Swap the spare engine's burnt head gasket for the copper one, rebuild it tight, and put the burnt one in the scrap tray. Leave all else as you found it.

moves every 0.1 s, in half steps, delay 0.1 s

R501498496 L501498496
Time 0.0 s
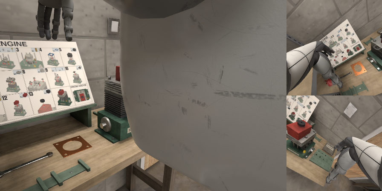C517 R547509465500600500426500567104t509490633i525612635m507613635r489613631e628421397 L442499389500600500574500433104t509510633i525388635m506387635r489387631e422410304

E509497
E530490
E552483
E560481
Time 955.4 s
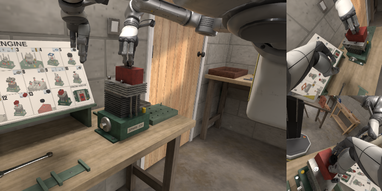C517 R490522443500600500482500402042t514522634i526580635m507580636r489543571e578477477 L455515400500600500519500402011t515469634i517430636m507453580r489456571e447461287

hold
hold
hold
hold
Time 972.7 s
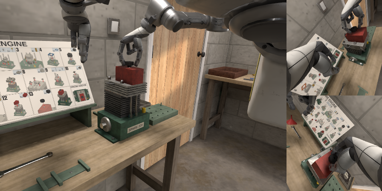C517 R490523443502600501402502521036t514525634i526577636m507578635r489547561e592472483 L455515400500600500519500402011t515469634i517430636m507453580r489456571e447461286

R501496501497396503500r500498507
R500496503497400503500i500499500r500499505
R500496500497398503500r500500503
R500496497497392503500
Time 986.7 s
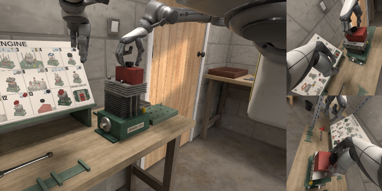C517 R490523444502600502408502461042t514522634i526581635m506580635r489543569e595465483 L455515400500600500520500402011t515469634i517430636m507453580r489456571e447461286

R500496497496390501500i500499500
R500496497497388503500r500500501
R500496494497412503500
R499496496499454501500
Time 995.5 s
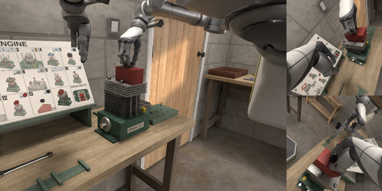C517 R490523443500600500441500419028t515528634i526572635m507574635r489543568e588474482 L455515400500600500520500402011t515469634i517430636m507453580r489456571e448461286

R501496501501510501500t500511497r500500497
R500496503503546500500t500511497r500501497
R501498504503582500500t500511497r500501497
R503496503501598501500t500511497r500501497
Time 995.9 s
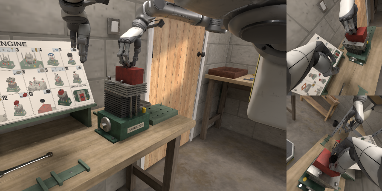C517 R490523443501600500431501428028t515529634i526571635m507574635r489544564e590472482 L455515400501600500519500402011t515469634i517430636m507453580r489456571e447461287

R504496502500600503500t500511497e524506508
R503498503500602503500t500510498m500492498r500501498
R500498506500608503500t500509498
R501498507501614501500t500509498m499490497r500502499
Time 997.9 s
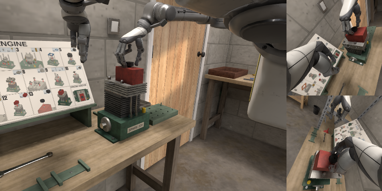C517 R490523444501600501414502450040t514523634i527579635m507579635r489545562e594468483 L455515400500600500520500402011t515469634i517430636m507453580r489456571e447461286

R500496497497392500500r500499505
R502496496497400500500t500502500i499497500m500498500r500500504
R500496494497440500500t501505500i499494500m500495500
Rt501505500i500494500
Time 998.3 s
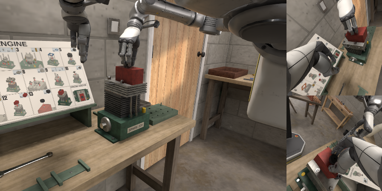C517 R490523444500600500471500404040t514523634i526579636m507579635r489543570e580476479 L455515400500600500519500402011t515469634i517430636m507453580r489456571e447461287

R504496499500496500500t501504500i500494500m500495500
R506496500500496500500t500501500i500494500m500495500
R503498500500500500500t500499500i500493500m499500500
R503498500500516500500t500504499i500497499m500498499e507490504
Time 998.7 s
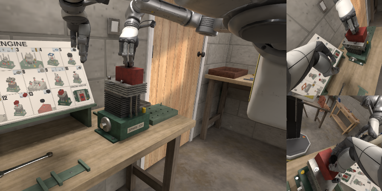C517 R490522443500600499480499402030t515526634i526572636m507574636r489544571e578477478 L455515400500600500519500402011t515469634i517430636m507453580r489456571e447461286

R503500503501556499500t501511498i499496498m500496498r500500498
R503498503501592501500t501516497i499495498m500493498r500500497
R504498502501606501500t501515497i498493498r500500497
R503498503500604503500t501513497i498492498r500500497
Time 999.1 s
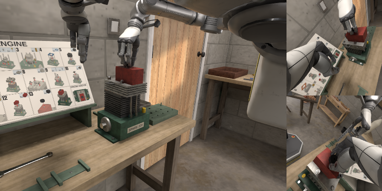C517 R490523443501600501447501415028t515528634i527571636m507574635r489544569e586473481 L455515400501600500519500402011t515469634i517430636m507453580r489456571e447461286

R500498503500602503500t501512497m499491497r500500497
R500498503498600504500t501511497m499489496r500500497e527504508
R501498501498602504500t501512497r500500497
R503498506501608504500t501512497r500501497
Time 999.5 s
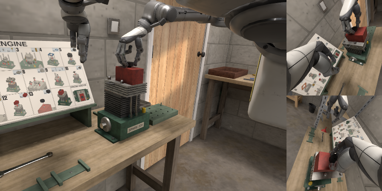C517 R490523443502600500404502473026t515529634i527569635m507575636r489544565e595468483 L455515400501600501520500402011t515469634i517430636m507453580r489456571e447461287

R501498510503614503500t501511497i497496499r500501497
R504498507501616501500
R504498507503616500500t501512497i497494498r500501498e413492466
R507498510503616497500e406474456
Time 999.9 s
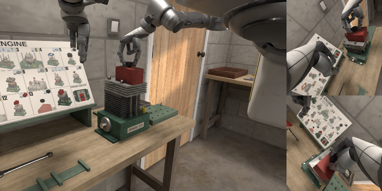C517 R489522442500600498413501549025t515530634i527569635m507575636r489545562e587471481 L454515400501600500520500402011t515469634i517430636m507453580r489456571e447461287

R507498504503586497500e425478461
R506498500504540499500t502514496i498491497m500495498r499501499
hold
R503498497501502499500
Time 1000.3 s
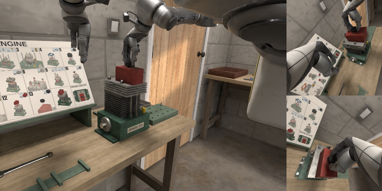C517 R490522444499600500455500589028t515527634i527572636m507571634r489546560e574467475 L455515400500600500519500402011t515469634i517430636m507453580r489456571e447461287

hold
Rt502513497m500496499
Rt501506499i499495499m500498500
Rt500499500i500500501m500499500
Ri500501500m500500499
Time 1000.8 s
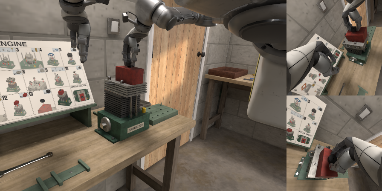C517 R490522444500600500455500590028t515528634i527573636m507572635r488546560e573467474 L455515400500600500519500402011t515469634i517430636m507453580r489456571e447461287

Rm500501500
Rt500499500i500501500m500501500
Ri500501500m500501500
Rt499495500i500506500m500505500r500499501
Rt499492500i499509499m500510500r500498505
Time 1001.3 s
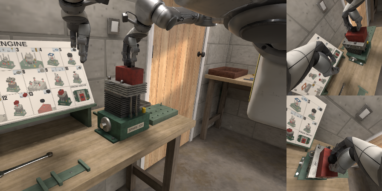C517 R490522443500600500456500590033t514525634i527575636m507575635r488546560e573467474 L455515400500600500520500402011t515469634i517430636m507453580r489456571e447461286

Rt498490500i499511499m500512500r501499506
Ri499507500m500508500r501499506
Rm500503500r500499506
Rt500499500r500499505
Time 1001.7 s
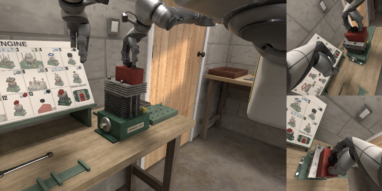C517 R489522443500600500456500590054t513516634i526586635m507587635r489544566e573467474 L455515400500600500520500402011t515469634i517430636m507453580r489456571e447461286

hold
R503498500499502501500
hold
R503498500500500500500
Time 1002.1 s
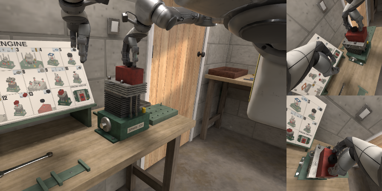C517 R489522443500600500456500590056t513515634i526587636m507587635r489543571e573467474 L455515400500600500519500402011t515469634i517430636m507453580r489456571e447461287

R503486500
R503466500
R508452503
R514448509
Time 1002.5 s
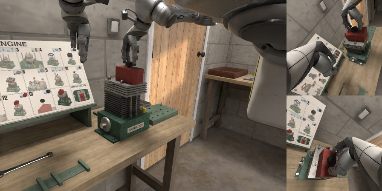C517 R489519443500600500456500590056t513515634i526587636m507587635r489543571e573466474 L455515400501600500519500402011t515469634i517430636m507453580r489456571e447461287

R528458521500494500500
R547476538500486500500
R568488554500480500500
R583492567500478500500e615500540
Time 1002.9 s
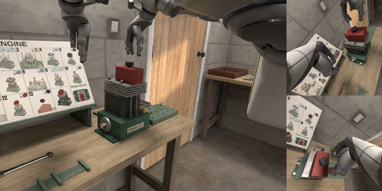C517 R495511448500600500452500588056t513515634i526587636m507587635r489543571e581462477 L455515400501600501519500402011t515469634i517430636m507453580r489456571e447461287

R589494573500478500500e629496535
R589496573500478500500
R586496570500480500500
R582494569500480500500
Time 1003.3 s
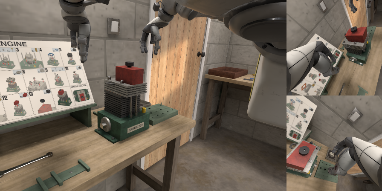C517 R512510463500600500438500579056t513515634i526587636m507587635r489543571e608461485 L455515400500600500519500402011t515469634i517430636m507453580r489456571e447461286

R571496557499482499500
R553496541499486499500
R530498523
R511498509500498500500
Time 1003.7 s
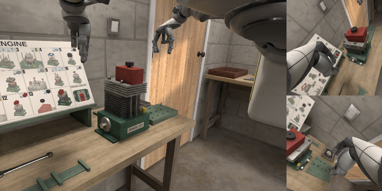C517 R527510475500600500428500570056t513515634i526587636m507587635r489543571e631461485 L455515400500600500520500402011t515469634i517430636m507453580r489456571e447461286

hold
hold
hold
hold
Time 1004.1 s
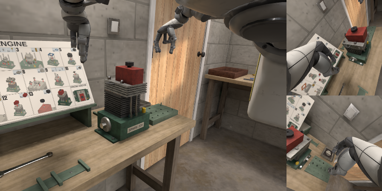C517 R528510476500600500428500569056t513515634i526587636m507587635r489543571e633461484 L455515400500600500519500402011t515469634i517430636m507453580r489456571e447461287

hold
hold
R500498497
hold
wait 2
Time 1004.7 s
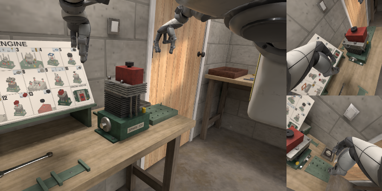C517 R528510476500600500428500569056t513515634i526587636m507587635r489543571e633461484 L455515400500600500519500402011t515469634i517430636m507453580r489456571e447461287

hold
hold
hold
hold
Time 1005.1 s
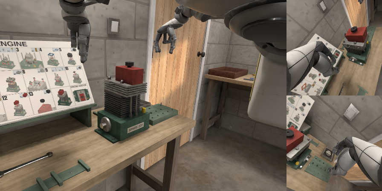C517 R528510476500600500428500569056t513515634i526587636m507587635r489543571e633461484 L455515400500600500519500402011t515469634i517430636m507453580r489456571e447461287

hold
hold
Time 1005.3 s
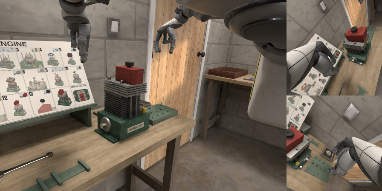C517 R528510476500600500428500569056t513515634i526587636m507587635r489543571e633461484 L455515400500600500519500402011t515469634i517430636m507453580r489456571e447461287

hold
hold
hold
hold
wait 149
done
